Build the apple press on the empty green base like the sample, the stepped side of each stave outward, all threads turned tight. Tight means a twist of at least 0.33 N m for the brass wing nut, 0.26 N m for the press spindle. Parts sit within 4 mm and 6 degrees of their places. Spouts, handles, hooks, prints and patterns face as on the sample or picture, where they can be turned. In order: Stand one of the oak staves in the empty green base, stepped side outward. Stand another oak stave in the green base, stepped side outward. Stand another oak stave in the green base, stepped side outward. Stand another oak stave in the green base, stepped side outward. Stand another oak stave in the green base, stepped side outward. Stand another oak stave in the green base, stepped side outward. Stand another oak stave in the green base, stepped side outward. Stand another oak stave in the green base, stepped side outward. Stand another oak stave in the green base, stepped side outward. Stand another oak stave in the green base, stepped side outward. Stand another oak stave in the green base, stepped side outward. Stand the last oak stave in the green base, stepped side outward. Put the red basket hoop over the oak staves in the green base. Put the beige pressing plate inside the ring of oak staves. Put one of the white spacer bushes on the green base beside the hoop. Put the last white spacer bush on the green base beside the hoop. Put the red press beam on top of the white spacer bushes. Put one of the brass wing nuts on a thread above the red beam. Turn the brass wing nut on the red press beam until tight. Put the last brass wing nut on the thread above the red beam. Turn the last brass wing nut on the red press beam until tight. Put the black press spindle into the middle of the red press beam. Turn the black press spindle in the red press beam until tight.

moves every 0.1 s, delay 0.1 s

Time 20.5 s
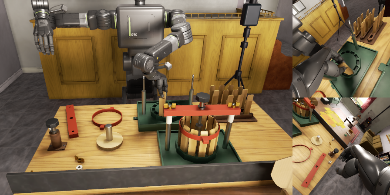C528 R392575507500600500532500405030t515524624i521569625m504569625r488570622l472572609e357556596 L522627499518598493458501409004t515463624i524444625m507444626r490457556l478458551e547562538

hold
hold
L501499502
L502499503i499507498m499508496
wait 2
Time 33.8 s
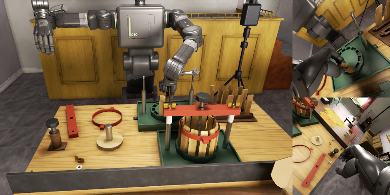C528 R392575507500600500532500405030t515524624i521569625m504569625r488570622l472572609e357557596 L531632498500600500509500400008t515465624i524443625m507442626r490457556l478458551e560566539

Li500494500r500501502l500500503
Lr500502506l500501504
Lr500501504l501502506
L501498502r500503504
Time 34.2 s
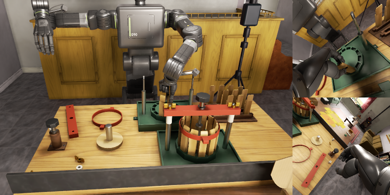C528 R392575507500600500532500405030t515524624i521569625m504569625r488570622l472572609e357557596 L531632498500600500509500400018t515470624i524436625m507437626r490458559l478459554e560566539

L501490502r500502503l500500502e501492498
L501480501500499500500r500501503l500500502e502487498
L504471501500497500500e508483500
L508467502500493500500e515482502
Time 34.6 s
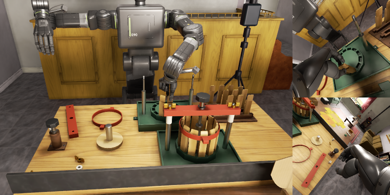C528 R392575507500600500532500405030t515524624i521569625m504569625r488570622l472572609e357557596 L531628498500600500509500400019t515470624i524436625m507436626r490461564l478460558e561564539

L516472504500484500500r500499501l501501501
L525481506500475500500r500499501
L534492507500466500500r500499501
L541500509500459501500e560500524
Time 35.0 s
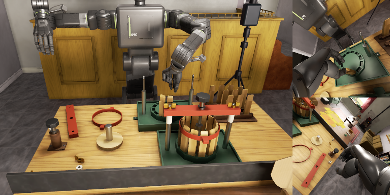C528 R392575507500600500532500405030t515524624i521569625m504569625r488570622l472572609e357557596 L537618499500600500530500405019t515470624i524436625m507436626r490460565l479461560e573558541

L544504510500454501500r500500501e564499533
L545505510500453500500e561498539
L543504510500453500500e556501543
L542504511500454501500e552499549
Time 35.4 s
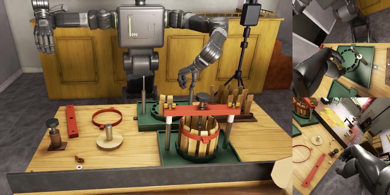C528 R392575507500600500532500405030t515524624i521569625m504569625r488570622l472572609e357556596 L554619502500600500580500440019t515470624i524436625m507436626r490460566l479461560e598557554

L540504514500454501500
L538504518500454500500
L534506524500454500500
L531504528499454500500
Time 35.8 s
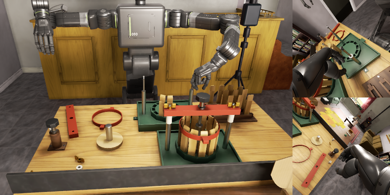C528 R392575507500600500532500405030t515524624i521569625m504569625r488570622l472572609e357556597 L571621507500600501600500503019t515470624i524436625m507436626r490460566l479461560e618557576

L528504533500453500500
L525504536500454500500
L522505537500455500500
L520504535500457500500
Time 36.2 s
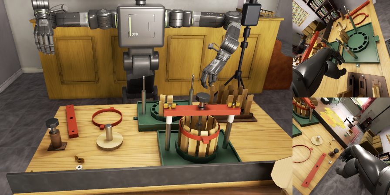C528 R392575507500600500532500405030t515524624i521569625m504569625r488570622l472572609e357556596 L583623520501600500577499564019t515470624i524436625m507436626r490460566l479461560e629557604

L519503534500458501500
L520504534500458500500e497508550
L518504529500462500500e496508540
L515504523500469500500e495507528
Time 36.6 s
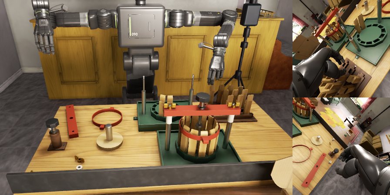C528 R392575507500600500532500405030t515524624i521569625m504569625r488570622l472572609e357556596 L591625535500600500527500596019t515470624i524436625m507436626r490460566l479461560e630559627

L511507514500479500500e497504515
L506513507500489500500e499501504
L503512502501495500500
hold
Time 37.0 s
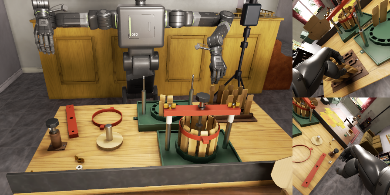C528 R392575508500600500532500405030t515524624i521569625m504569625r488570622l472572609e357557596 L595628543500600499494501600019t515470624i524436625m507436626r490460566l479461560e629561635

hold
hold
hold
hold
L500500498
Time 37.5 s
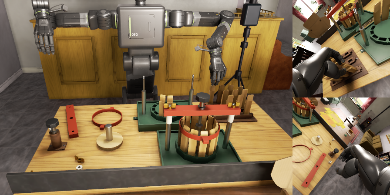C528 R392575508500600500532500405030t515524624i521569625m504569625r488570622l472572609e357557596 L595630543500600500493500600019t515470624i524436625m507436626r490460566l479461560e629561634

L500501497
hold
L500500499
hold
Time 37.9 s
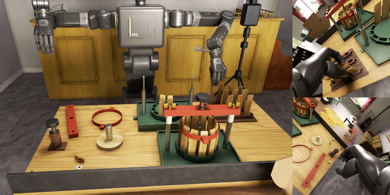C528 R392575508500600500532500405030t515524624i521569625m504569625r488570622l472572609e357557596 L595630542500600500493500600019t515470624i524436625m507436626r490460566l479461560e629560634

hold
L500508500
L499517500
L499520500
L500515499t500497500i500503500m499504500
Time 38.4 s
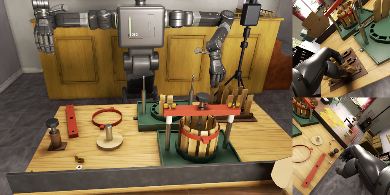C528 R392575508500600500532500405030t515524624i521569625m504569625r488570622l472572609e357557596 L595635542500600500493500600019t515470624i524436625m507436626r490460566l479461560e630560632

L501509499t500495500i500505500m499506500
Lt500495500i500505500m500506500
Lt500495500i500505500m500506500
Lt500496500i500505500m500506500
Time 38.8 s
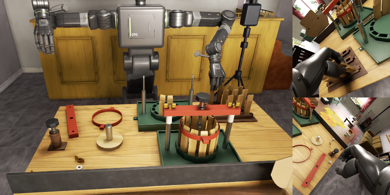C528 R392575507500600500532500405030t515524624i521569625m504569625r488570622l472572609e357557596 L595638542500600500493500600009t515465624i524441626m506442626r490460566l479461560e630560630

Li500506500m500504500
Lt500500499i500506500m500500499
Lt501493498i499502499m500504498r500500499l500500499
Lt501487496i498503498m500506497r500500497l500500498
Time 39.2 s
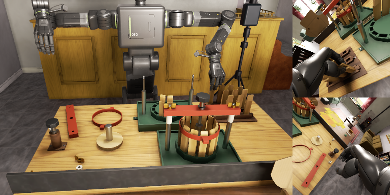C528 R392575508500600500532500405030t515524624i521569625m504569625r488570622l472572609e357557596 L595638542500600500493500600006t515466625i524446626m506444626r490460566l479461560e630560630

Lt502482494i498505497m499508496l501500497
L500498500r500500497
L500492500i499507497m499508496r500500497l501499497
L499485498500501500500t501485495r500500497
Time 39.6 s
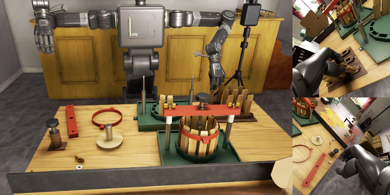C528 R392575508500600500532500405030t515524624i521569625m504569625r488570622l472572609e357557596 L595637542500600500493500600004t515463624i523444626m506445625r490460563l479461557e630560630

L498479494500505500500r500500497l500500498
L495476488500512500500r500500497l500500498
L490481478500523500500
L485489469500532500500r500499498l500499498
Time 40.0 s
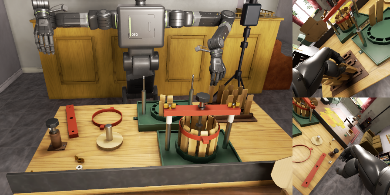C528 R392575508500600500532500405030t515524624i521569625m504569625r488570622l472572609e357557596 L594629539500600500505500600004t515464624i524445625m506445625r491460559l479461554e630560631

L483494464500537500500
L482494463500539500500
L481494464500540500500r499499499l500499499e497493447
L480494464500541500500e492493442
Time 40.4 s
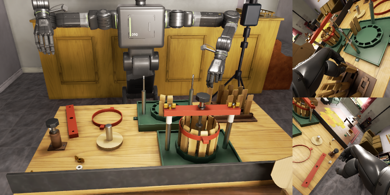C528 R392575507500600500532500405030t515524624i521569625m504569625r488570622l472572609e357557596 L587626525500600501555499584004t515464624i524445625m506445625r491459558l479460552e631558615

L477493464499543501500e486495439
L471492467499546501500r500499499l500499499e479499436
L465492471499548501500e472502434
L460492477500549501500e465504434
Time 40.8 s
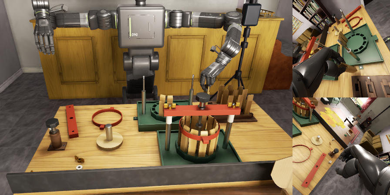C528 R392575507500600500532500405030t515524624i521569625m504569625r488570622l472572609e357557596 L576624510500600500593500536004t515464624i524445625m506445625r490458556l478458551e625556590

L456493483500549501500e459505437
Re500498501 L454493488499549500500e455503442
L452492491499548500500e448500446
L453492493500547500500
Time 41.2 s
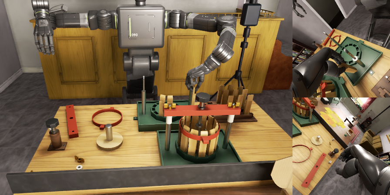C528 R392575507500600500532500405030t515524624i521569625m504569625r488570622l472572609e357557596 L558621503499600500594501467004t515464624i524445625m506445625r490458556l478458551e609558564

L458494494500542500500
L467496495500533500500
L476501497500524500500
L488509500500513499500
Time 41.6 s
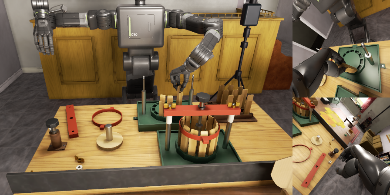C528 R392576507500600500532500405030t515524624i521569625m504569625r488570622l472572609e357556596 L541619500499600501563502423004t515464624i524445625m506445625r490458556l478458551e587558547

L496513501500506500500
L501509501500502500500
hold
hold
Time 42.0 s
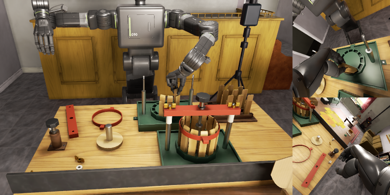C528 R392575507500600500532500405030t515524624i521569625m504569625r488570622l472572609e357556596 L539623500499600501556502417004t515464624i524445625m506445625r490458556l478458551e581561544

hold
hold
hold
L501499503
hold
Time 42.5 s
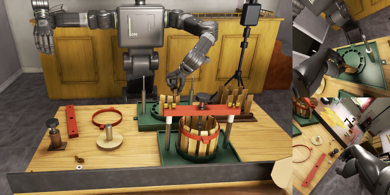C528 R392575507500600500532500405030t515524624i521569625m504569625r488570622l472572609e357556596 L539623500500600501556501417004t515464624i524445625m506445625r490458556l478458551e581561544

Lm500507497r500499500
hold
hold
L502499502498502501500e503496501
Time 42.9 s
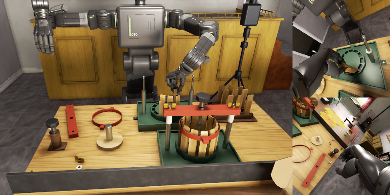C528 R392575507500600500532500405030t515524624i521569625m504569625r488570622l472572609e357556596 L539623500499600501556501417004t515463624i524445625m507445626r490457556l478458551e581561545

L503501503497504502500e505496502
L503503502497504501500
L502505502
L501505501
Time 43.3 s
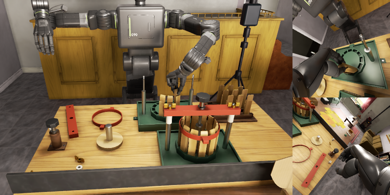C528 R392575507500600500532500405030t515524624i521569625m504569625r488570622l472572609e357557596 L539624501498600498553500415004t515463624i524445625m507445626r490457556l478458551e583560545

L500506501
L500505501
L501505501
hold
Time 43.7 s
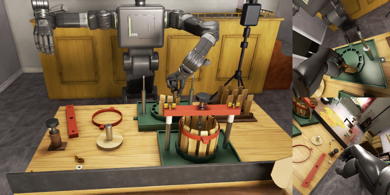C528 R392575507500600500532500405030t515524624i521569625m504569625r488570622l472572609e357557596 L539627501498600498552499415004t515463624i524445625m507445626r490457556l478458551e582562545

hold
hold
L501504501
L501509501
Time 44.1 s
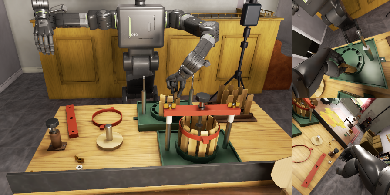C528 R392575507500600500532500405030t515524624i521569625m504569625r488570622l472572609e357557596 L539628501498600498552499415004t515463624i524445625m507445626r490457556l478458551e582562545

L501511501
L501509501t501489496i499505498m499506497
Lt500496499i500502499m500502499
Lt500501500i500499500m500499500
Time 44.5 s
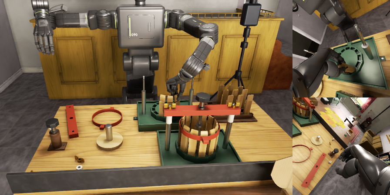C528 R392575507500600500532500405030t515524624i521569625m504569625r488570622l472572609e357557596 L539632500498600498552499415004t515464624i524444625m507445626r490457556l478458551e581564545

Lt500501500i500499500
Lt500502500i500498500m500498500
Lt500502500i500497500m500498500
Lt500505500i500494500m500493500r500501501l500501501
Li500494500m500493500r500502504l500500503
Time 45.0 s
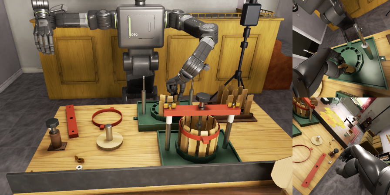C528 R392575507500600500532500405030t515524624i521569625m504569625r488570622l472572609e357557596 L539632501498600498552499415009t515466625i524442625m507442626r490457556l478458551e581565545

Ll500501504
Lt500501500m499498499r500501507l501503504
L501498501l501503504
L501489501r500500504l501501504
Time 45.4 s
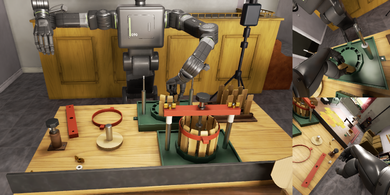C528 R392575507500600500532500405030t515524624i521569625m504569625r488570622l472572609e357557596 L539632501498600498552499415020t515471625i524436625m507436626r490459561l478460555e581565545

L501479501500499500500r500500502
L504469502500496500500e509482503
L509467503500491500500r500500501l500500501e516479507
L519473504500481500500
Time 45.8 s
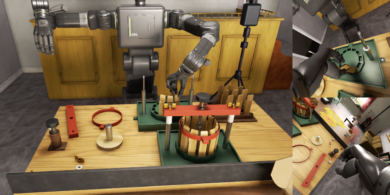C528 R392575507500600500532500405030t515524624i521569625m504569625r488570622l472572609e357556596 L540625501498600498554499416020t515471625i524436625m506436625r490460565l479461559e583561545

L529485505500471500500
L538495506500461501500
L543502507500455501500e552497542
L546506508501452500500
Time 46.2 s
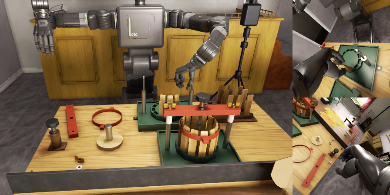C528 R392575507500600500532500405030t515524624i521569625m504569625r488570622l472572609e357556596 L550617502500600497582499443020t515471625i524436625m506436625r490460566l479461560e599557555

L546505508501451500500
L546506508500451501500
L546506508500451501500e534497552
L546506508500451500500e528496551
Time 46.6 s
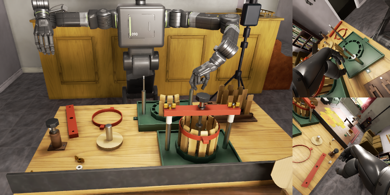C528 R392575507500600500532500405030t515524624i521569625m504569625r488570622l472572609e357556597 L569620505501600499600499509020t515471625i524436625m506436625r490460566l479461560e618556575

L545505507500452500500e520497547
L545505507500451500500e516497544
Re500498501 L545505507500451501500e512497539
L543506507500453501500
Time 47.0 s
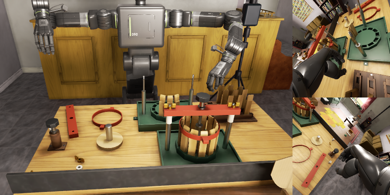C528 R392575507500600500532500405030t515524624i521569625m504569625r488570622l472572609e357556596 L588623508501600500570499571020t515471625i524436625m506436625r490460566l479461560e627555595

L540506506500456501500
L536505505500460500500
L531505504500467500500
L520508503500478500500
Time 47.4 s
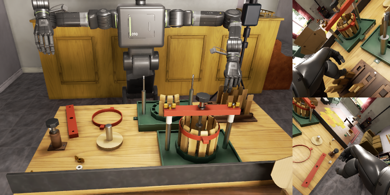C528 R392575507500600500532500405030t515524624i521569625m504569625r488570622l472572609e357556597 L605625511500600500515500599020t515471625i524436625m506436625r490460566l479461560e630555607

L511513501500488500500
L504511500500495500500
hold
L500500500
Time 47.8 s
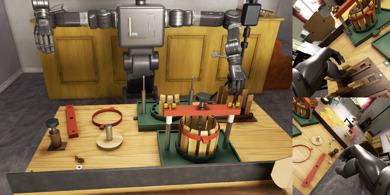C528 R392575507500600500532500405030t515524624i521569625m504569625r488570622l472572609e357556597 L611630512500600500493500600020t515471625i524436625m506436625r490460566l479461560e630556608

hold
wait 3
L500500499
hold
hold
